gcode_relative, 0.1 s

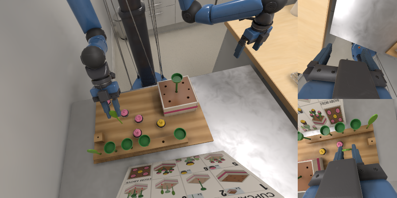R 592 -141 197, 56 0 -83, 0 -100 0, 29. L 376 513 147, 0 0 -100, 21 -98 0, 94. Base. Camera 860 34 697, -52 -5 -86, 15 98 -15

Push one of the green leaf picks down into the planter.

T1 G91 G1 X-3.4 Y24.2 Z4.3 A0.0 B0.0 C0.0 S26.6
